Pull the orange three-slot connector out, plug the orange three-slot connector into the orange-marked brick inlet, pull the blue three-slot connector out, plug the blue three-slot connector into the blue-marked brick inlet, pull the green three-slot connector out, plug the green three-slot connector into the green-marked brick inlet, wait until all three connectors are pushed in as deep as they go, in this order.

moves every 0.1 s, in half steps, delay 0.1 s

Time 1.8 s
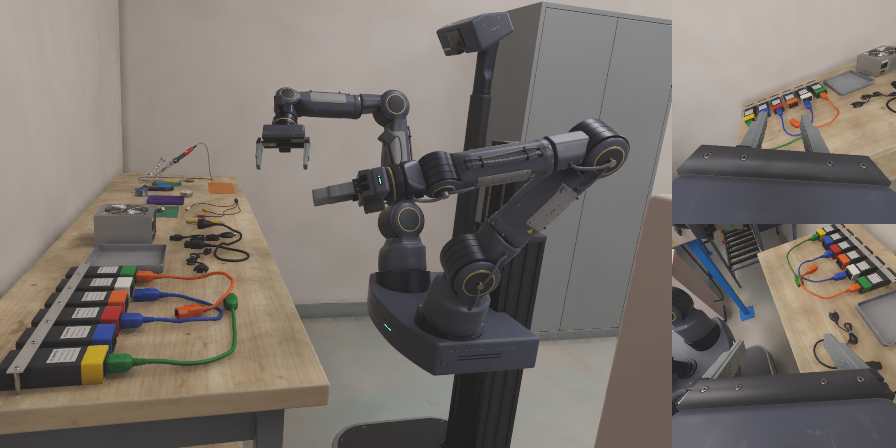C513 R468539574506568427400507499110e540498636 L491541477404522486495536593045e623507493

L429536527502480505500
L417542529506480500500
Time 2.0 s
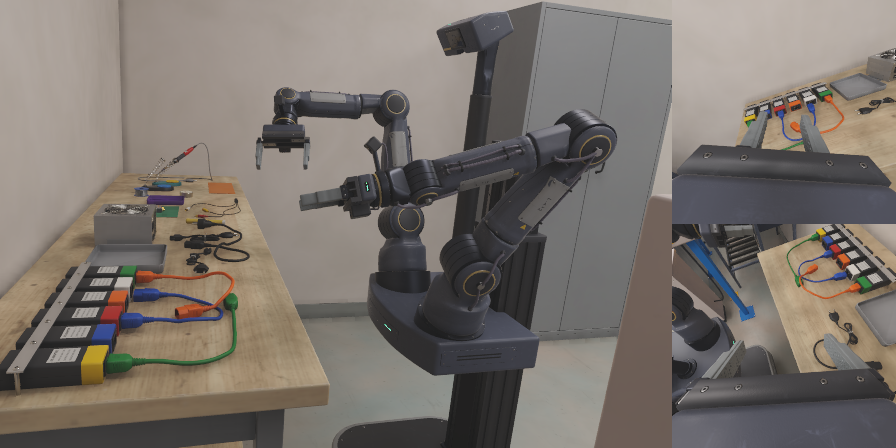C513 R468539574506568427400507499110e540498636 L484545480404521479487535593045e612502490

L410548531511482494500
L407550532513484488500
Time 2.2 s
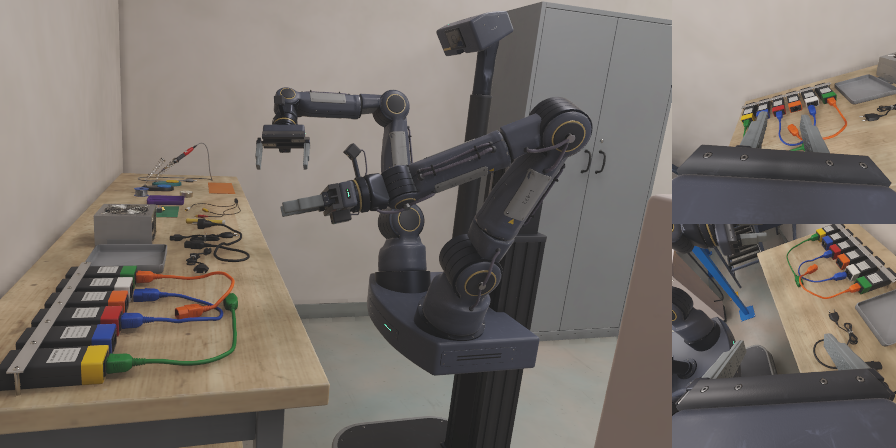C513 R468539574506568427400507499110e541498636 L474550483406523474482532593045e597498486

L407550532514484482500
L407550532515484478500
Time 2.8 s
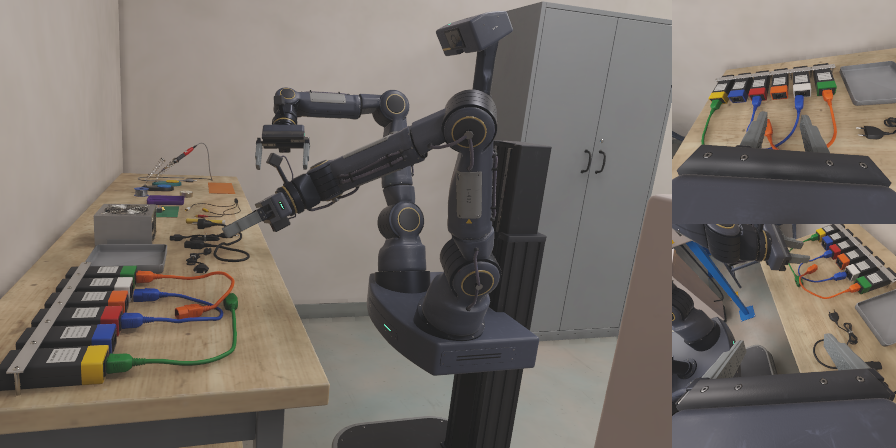C513 R468539574506568427400507499110e541498636 L445566493421551466474522594045e556502482

L412550531519490469500
L415548535519492469500
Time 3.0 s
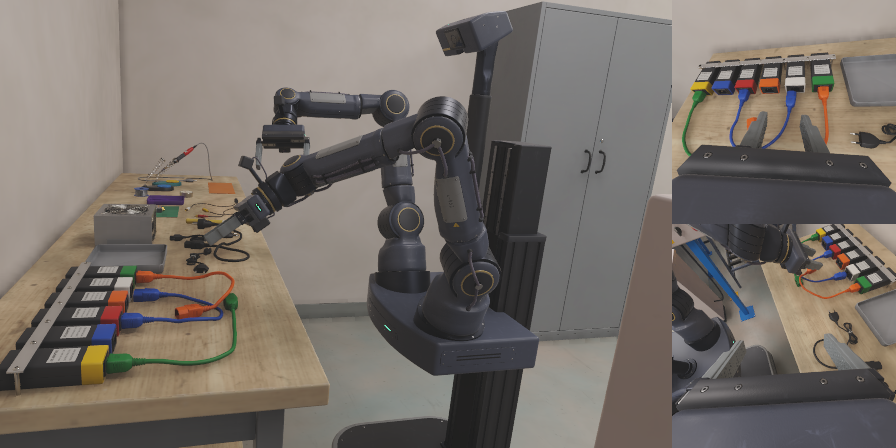C513 R468539574506568427400507499110e541498636 L438570495427560466472519594045e549504482

L418546534521494470500
L423542532522496472500
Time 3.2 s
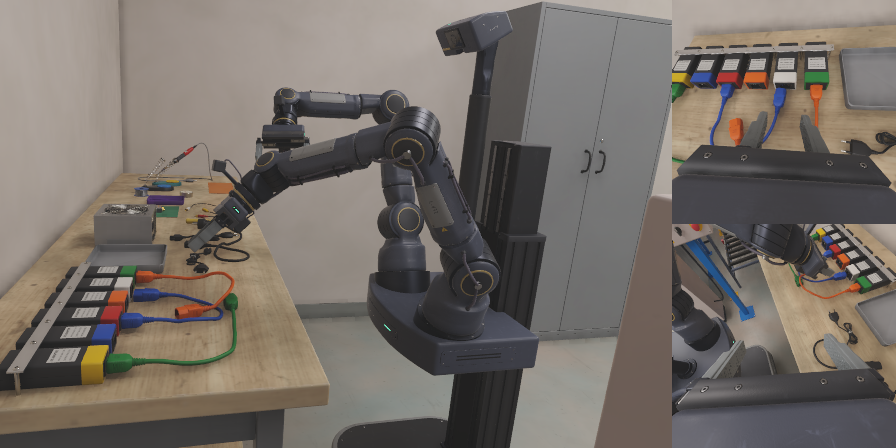C513 R468539574506568427400507499110e541498636 L427576500438573470472515595045e532513485

L429538527522498477500
L434536525522500478500
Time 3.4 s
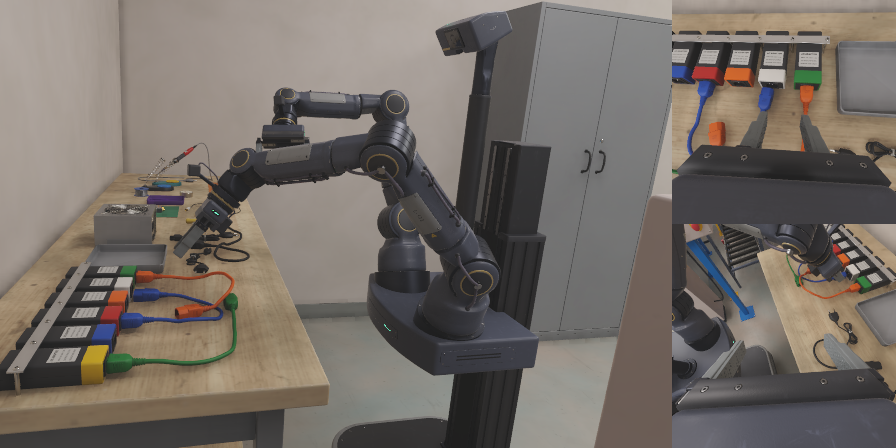C513 R468539574506568427400507499110e541498636 L420581503445580476472510595045e523520486

L444530521520502482500
L457524517516502487500
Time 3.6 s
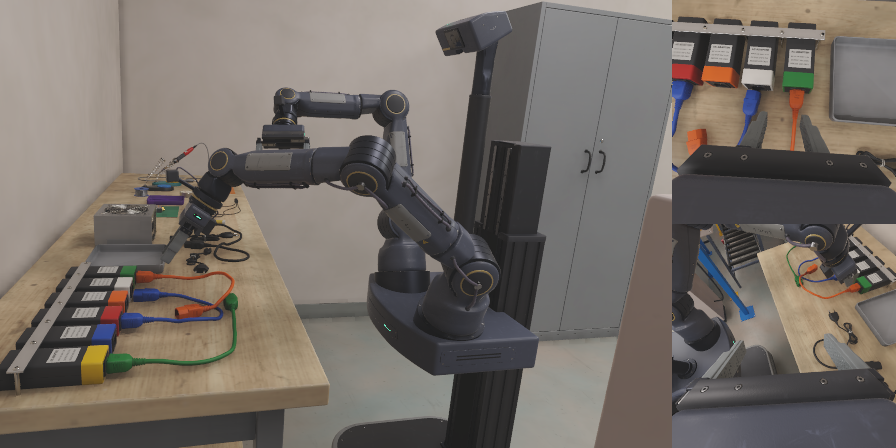C513 R468539574506568427400507499110e541498636 L413584506452586482473505596045e515528489

L474514511512500492500
L486508507508500497500
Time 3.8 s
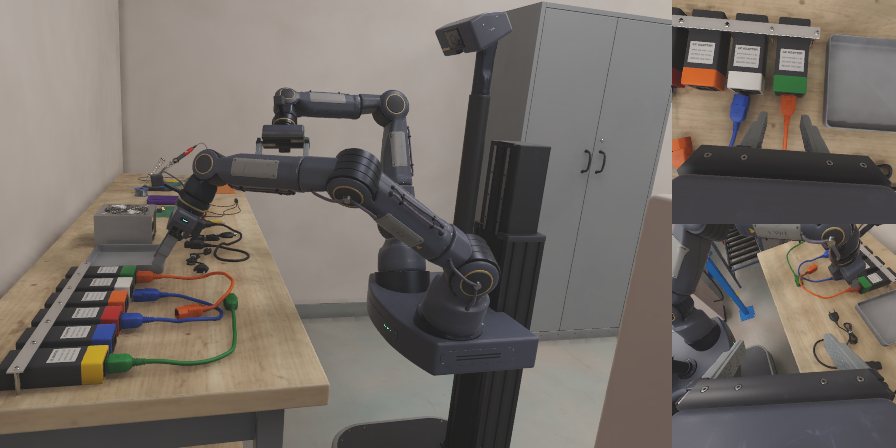C513 R468539574506568427400507499110e541498636 L410586507455588486473501596045e511532490

hold
L500498500
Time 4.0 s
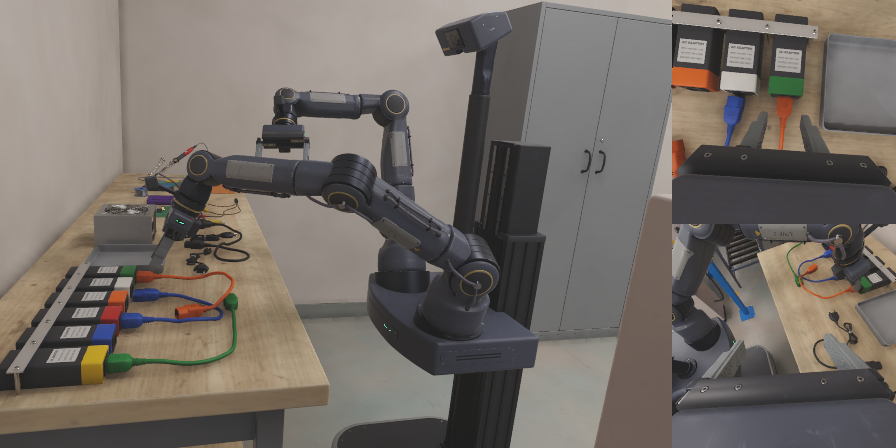C513 R468539574506568427400507499110e541498636 L409587507455589488473500596045e511533491

hold
hold
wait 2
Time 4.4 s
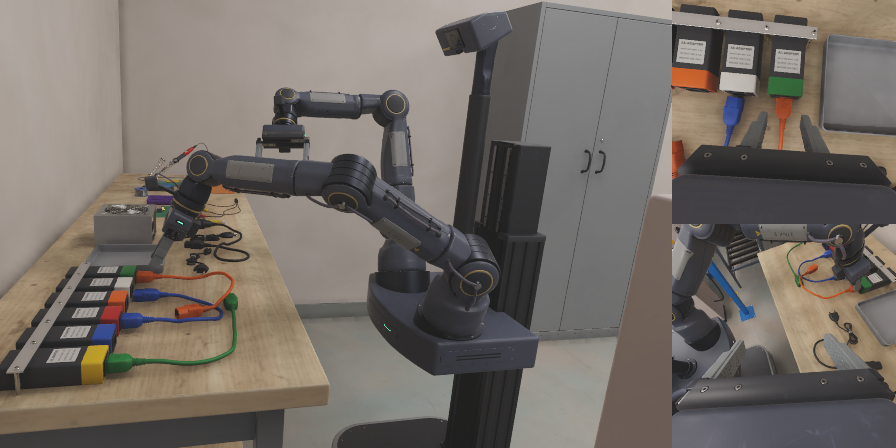C513 R468539574506568427400507499110e541498636 L409587507455588488473500596045e510533491

hold
L504496500
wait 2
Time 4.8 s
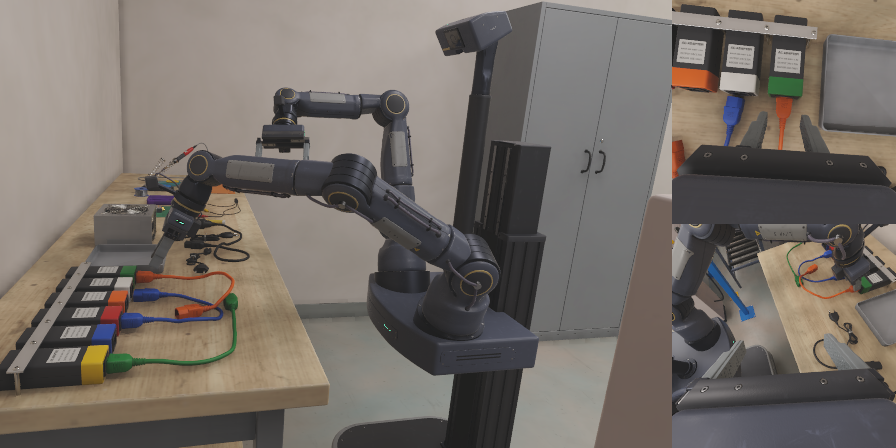C513 R468539574506568427400507499110e541498636 L409586507455588488473500596045e511533491

hold
L497510497
L489522496
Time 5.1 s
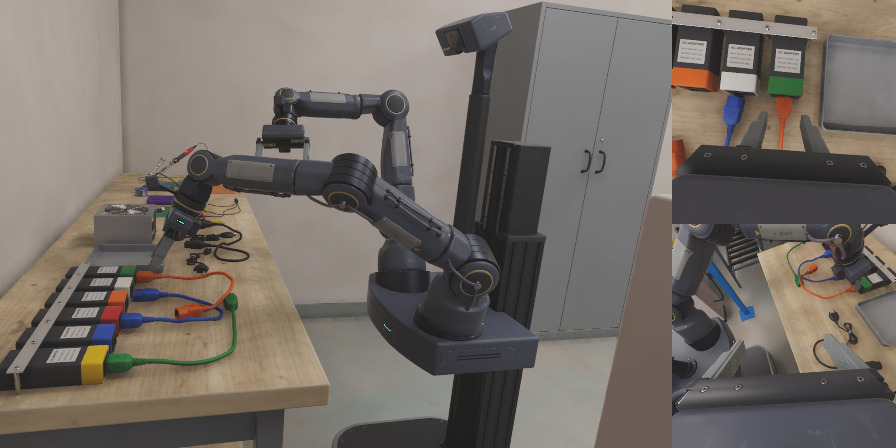C513 R468539574506568427400507499110e541498636 L409587507455588488473500596045e510533491

L483534493
L481538493
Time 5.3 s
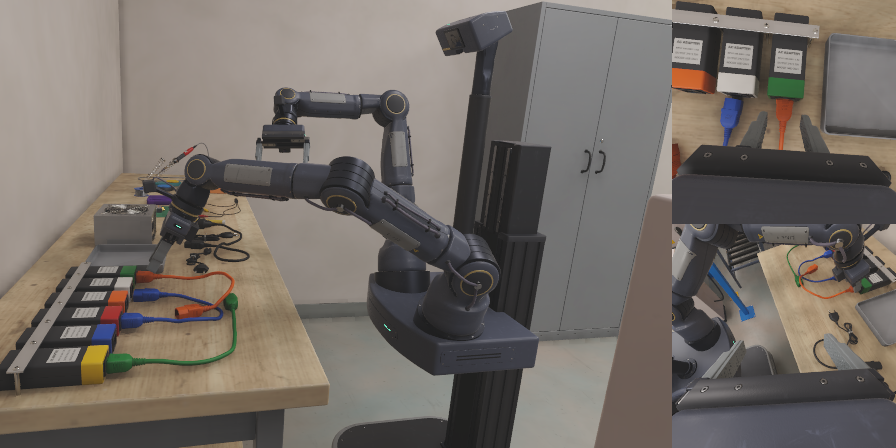C513 R468539574506568427400507499110e541498636 L407591507455588488473500596045e509536491

L483534493
L487526495
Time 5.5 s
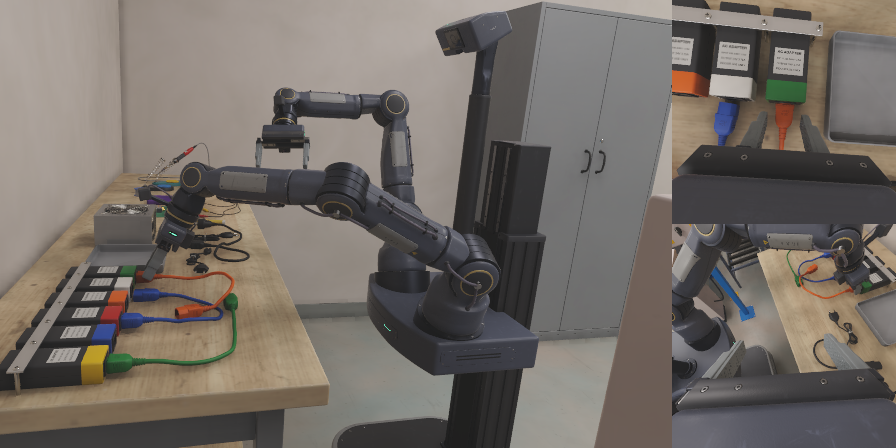C513 R468539574506568427400507499110e541498636 L405595506455588488473500596045e507539492

hold
L499504497
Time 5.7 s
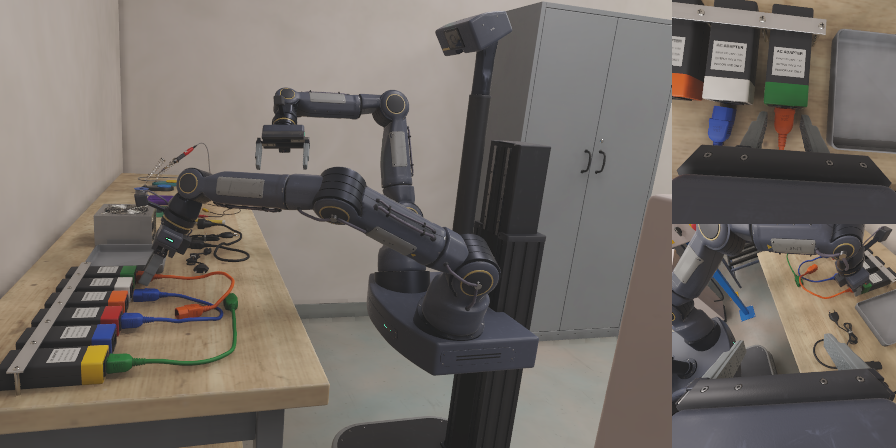C513 R468539574506568427400507499110e541498636 L404596506455588488473500596045e506540492

L503498499
L503498499500500500460
L503498499500500500460
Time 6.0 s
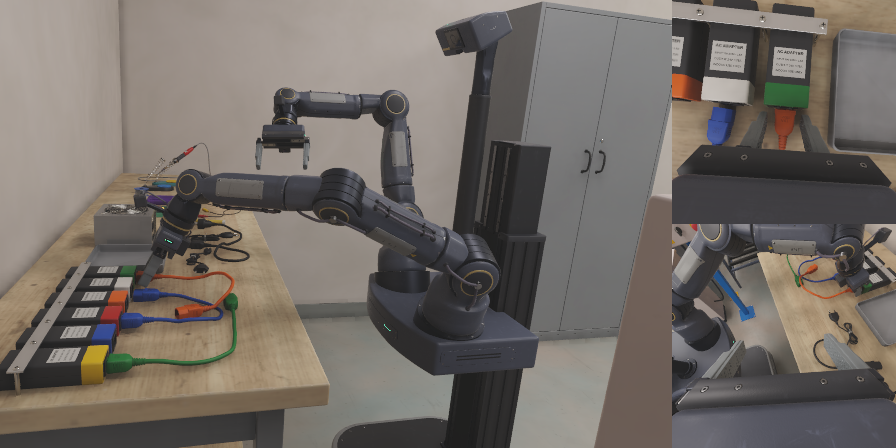C513 R468539574506568427400507499110e541498636 L404596506455588488473500596045e506540492

L502500501500500500460
hold
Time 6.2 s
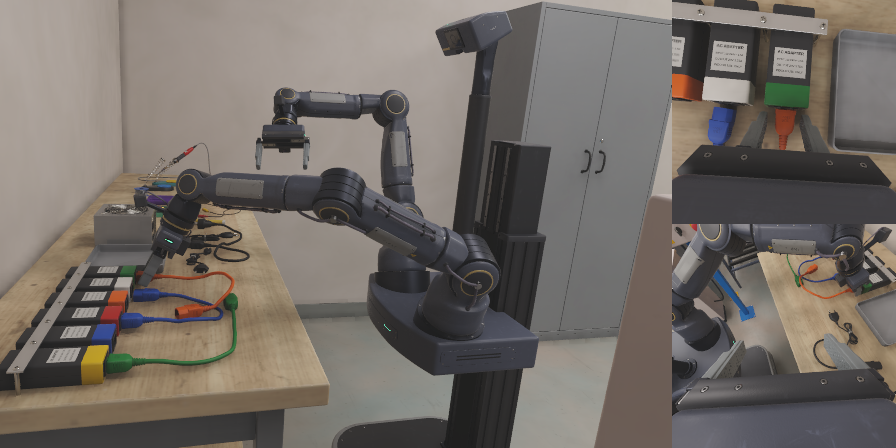C513 R468539574506568427400507499110e541498636 L404597506455588488473500596037e506541492

L503498499500500500470
hold
